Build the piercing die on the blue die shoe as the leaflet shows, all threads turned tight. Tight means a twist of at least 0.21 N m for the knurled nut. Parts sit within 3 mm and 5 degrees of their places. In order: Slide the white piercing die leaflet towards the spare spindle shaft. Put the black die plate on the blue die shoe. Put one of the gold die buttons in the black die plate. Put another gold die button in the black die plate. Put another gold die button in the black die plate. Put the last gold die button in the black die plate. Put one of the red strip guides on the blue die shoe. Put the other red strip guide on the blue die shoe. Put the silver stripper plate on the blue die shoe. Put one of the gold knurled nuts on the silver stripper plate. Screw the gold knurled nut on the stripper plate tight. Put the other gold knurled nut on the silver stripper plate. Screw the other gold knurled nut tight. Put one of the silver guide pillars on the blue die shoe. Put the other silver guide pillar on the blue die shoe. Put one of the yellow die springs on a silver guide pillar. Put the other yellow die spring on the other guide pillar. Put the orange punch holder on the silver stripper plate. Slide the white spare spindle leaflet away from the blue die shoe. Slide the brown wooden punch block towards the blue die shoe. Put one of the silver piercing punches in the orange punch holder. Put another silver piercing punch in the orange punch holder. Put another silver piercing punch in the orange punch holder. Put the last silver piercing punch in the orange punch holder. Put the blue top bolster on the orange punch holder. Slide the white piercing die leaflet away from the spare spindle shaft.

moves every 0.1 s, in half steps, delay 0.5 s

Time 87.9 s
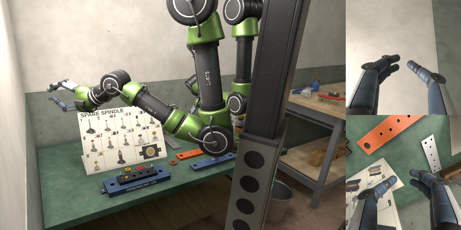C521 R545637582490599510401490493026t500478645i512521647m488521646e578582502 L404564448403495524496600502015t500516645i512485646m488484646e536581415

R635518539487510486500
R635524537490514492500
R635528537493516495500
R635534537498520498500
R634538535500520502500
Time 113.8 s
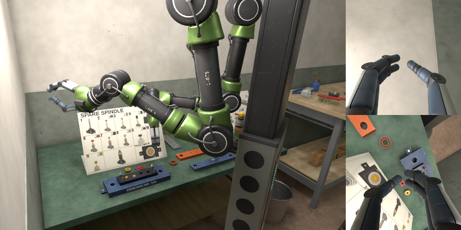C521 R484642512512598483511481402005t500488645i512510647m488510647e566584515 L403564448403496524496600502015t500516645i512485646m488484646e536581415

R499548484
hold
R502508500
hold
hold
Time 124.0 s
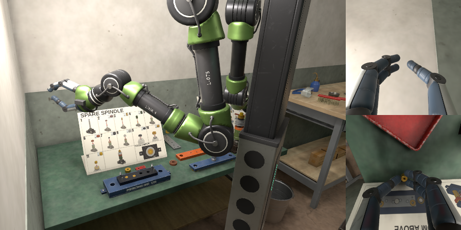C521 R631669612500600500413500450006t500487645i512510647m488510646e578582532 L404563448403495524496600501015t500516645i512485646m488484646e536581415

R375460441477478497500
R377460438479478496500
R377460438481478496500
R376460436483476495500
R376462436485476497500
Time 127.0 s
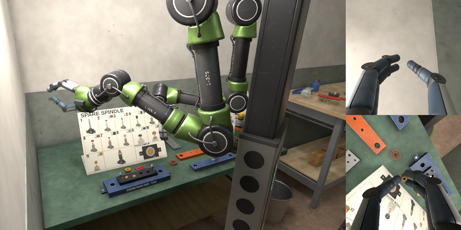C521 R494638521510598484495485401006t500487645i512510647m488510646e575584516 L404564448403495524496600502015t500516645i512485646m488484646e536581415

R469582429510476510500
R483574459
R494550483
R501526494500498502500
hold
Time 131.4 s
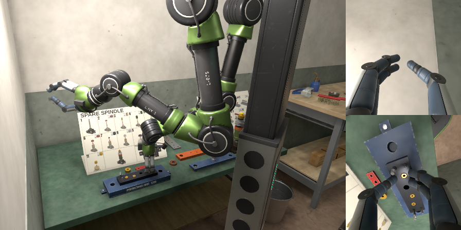C521 R478662490500600498525498403023t500478646i512518646m488517646e558583510 L404564448403495524496600502015t500516645i512485646m488484646e536581415

R539448616497530497500
R545452617495530497500
R553454614497530497500
R561456612497532497500
R566456609497534497500
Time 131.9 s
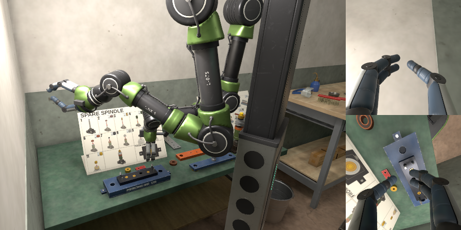C521 R480648498500600497518497402026t500477645i512521646m488521646e564583513 L403564448403495524496600502015t500516645i512485646m488484646e536581415

R569458606497534495500
R573458605497534495500
R575462603496534493500
R577464602496536491500
R569472594498534488500
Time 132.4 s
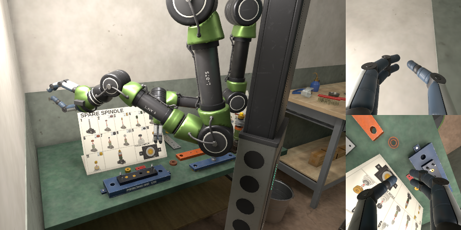C521 R490638522501600493496493400026t500478645i512521646m488521646e574584516 L404564448403495524496600502015t500516645i512485646m488484646e536581415

R552480581498528488500
R533490558498518490500
R515496534499510494500
hold
R503498503
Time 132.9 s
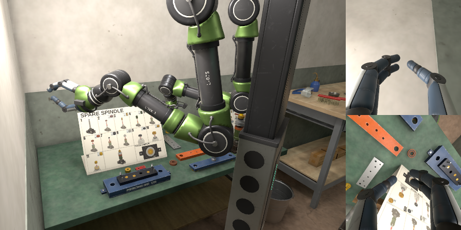C521 R505630544503599489472490405026t500478645i512521646m488521646e581583513 L404564448403495524496600502015t500516645i512485646m488484646e536581415

hold
hold
B500499500
B503492500
B509479501
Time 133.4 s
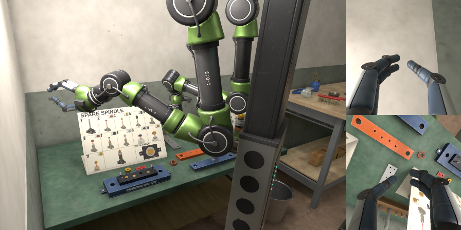C521 R512627555506599486459490410026t500478645i512521646m488521646e579583512 L404564448403495524496600502015t500516645i512485646m488484646e536581415

B515466501
B519455501
B521449501
B521448501
B519453501
B516463501
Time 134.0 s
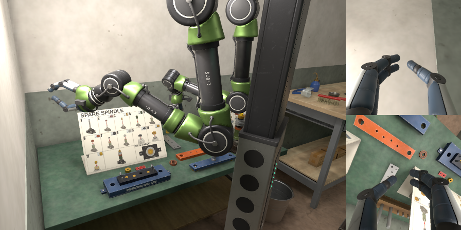C521 R512627558507599487459491409026t500478645i512521646m488521646e579583516 L404564450403495524496600502015t500516645i512485646m488484646e537581420

B510476501
B504490500
hold
hold
hold
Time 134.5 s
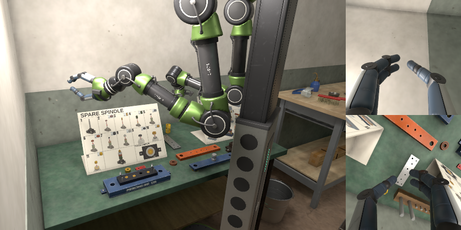C521 R516628588507599486459490409026t500478645i512521646m488521646e583583543 L409563480403496523496600501015t500516645i512485646m488484646e541581447

hold
hold
hold
hold
hold
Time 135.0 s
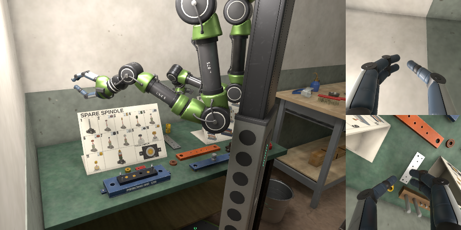C521 R517627592507599487459490409026t500478645i512521646m488521646e584583550 L409564484403495523496600502015t500516645i512485646m488484646e542581454

hold
R513496522500506498500
R525494550499512494500
R542492583498520490500
R556494603498524488500
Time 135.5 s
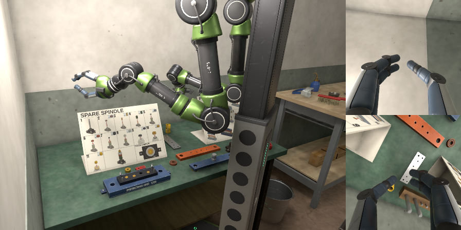C521 R517627594507599486459490409026t500478645i512521646m488521646e584583550 L409564486403495523496600501015t500516645i512485646m488484646e542581454

R571496614499528486500
R580498616499532486500
R587502612499532486500
R593508609499534484500
R596516606499534486500
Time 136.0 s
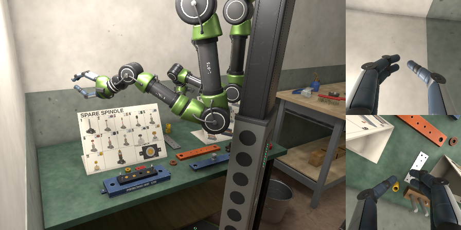C521 R520627600508599485454490412026t500478645i512521646m488521646e581583550 L409564485403495523496600502015t500516645i512485646m488484646e542581454

R598524604499534486500
R599530602501534487500
R600536597504534489500
R600540593507534492500
R603544591509534494500
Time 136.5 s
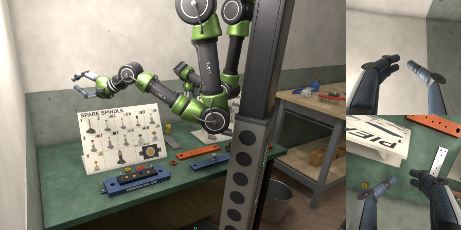C521 R536627623514597480435494424026t500478645i512521646m488521646e573584556 L409564485403495523496600502015t500516645i512485646m488484646e542581454

R604544586511534496500
R608544583514534499500
R611542579515534501500
R614542576517534503500
R619540569519534504500
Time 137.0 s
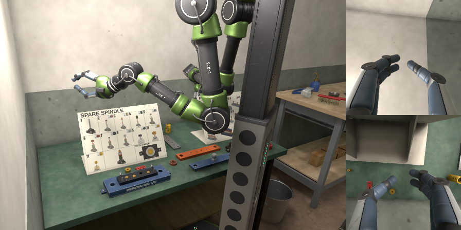C521 R557633644515596476418499443026t500478645i512521646m488521646e569582568 L409564485403495523496600501015t500516645i512485646m488484646e542581454

R622540564520534506500
R625540557522534506500
R625542551524534507500
R624550543524534507500
R618556534522532506500
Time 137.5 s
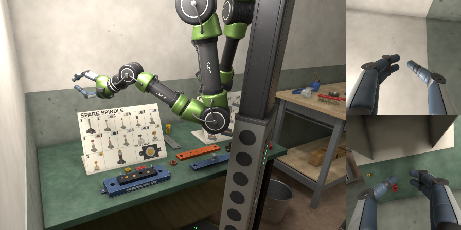C521 R579643661510597480406503465026t500478645i512521646m488521646e571580581 L409564485403495523496600501015t500516645i512485646m488484646e542581454

R589560522517524505500
R555558511513516503500
R525542503
hold
hold
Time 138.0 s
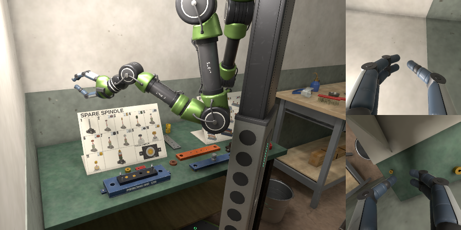C521 R604652673502600493401501489026t500478645i512521646m488521646e578576592 L409563486403495523496600501015t500516645i512485646m488484646e542581454

hold
hold
hold
R493514497500500498500
R487528497
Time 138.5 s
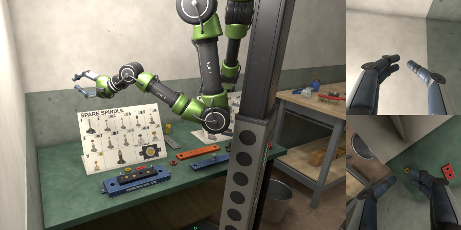C521 R616662676499600500400499501026t500478645i512521646m488521646e584572598 L409563486403495523496600501015t500516645i512485646m488484646e542581454

R487542497
R491546498
R498540498500500500500
R500528498
R500516498
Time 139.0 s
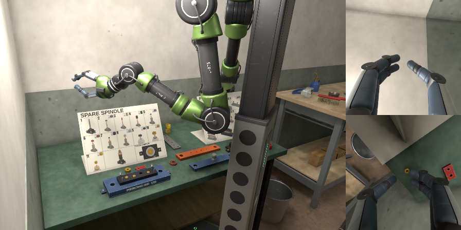C521 R616664676500600501400500501026t500478645i512521646m488521646e584572598 L409563486403495523496600501015t500516645i512485646m488484646e542581454

R499506496
hold
R501498496
Rt500508500i500492500m500492500
Rt500501500i500499500m500499500
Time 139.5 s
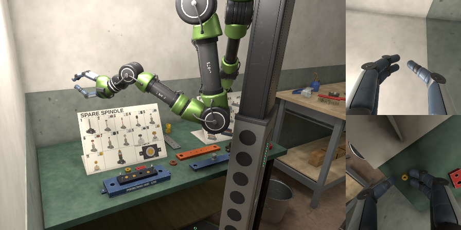C521 R614672676500600500400500501026t500478645i512521646m488521646e584568605 L409563486403495523496600501015t500516645i512485646m488484646e542581454

Rt500502500i500498500m500499500
Rt500504500i500495500m500496500
Rt500504500i500495500m500496500
Rt500504500i500495500m500496500
Rt500504500i500496500m500495500
Rt500501500i500499500m500499500
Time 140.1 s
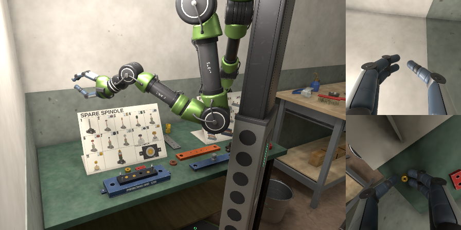C521 R614673676500600500400500501019t500481645i512517647m488518646e584567606 L409564485403495523496600501015t500516645i512485646m488484646e542581454

Rt500502499i500498499m500499499
Rt500502500i500499500m500498500
Ri500498500m500499500
Rt500501500m500499500
Rm500499500
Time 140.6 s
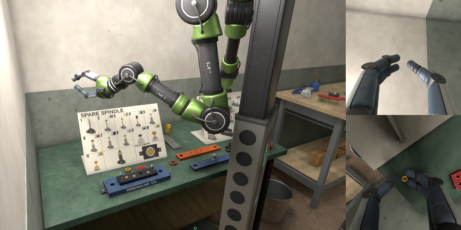C521 R614673676500600500400500501010t500486645i512512647m488514646e584567606 L409563485403495523496600501015t500516645i512485646m488484646e542581454

Rt500502499
Rm500498500
hold
Rt500501500
Ri500498499
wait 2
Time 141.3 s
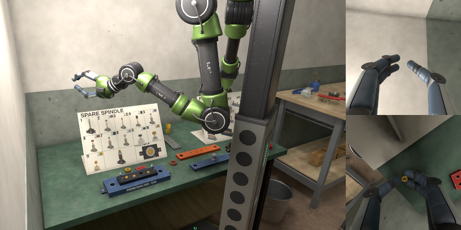C521 R614673676500600500400500501006t500488645i512510647m488512646e584567606 L409563485403495523496600501015t500516645i512485646m488484646e542581454

hold
R501496496
hold
hold
hold
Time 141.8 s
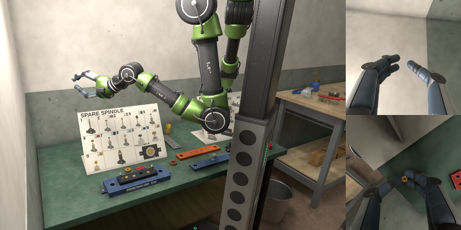C521 R614673676500600500400500501006t500488645i512510646m488511647e584567606 L409563486403495523496600501015t500516645i512485646m488484646e542581454

hold
R502480500
R496462499
R469446498505508503500
R434442496509516506500
R399450495516526509500t500502499i500499500
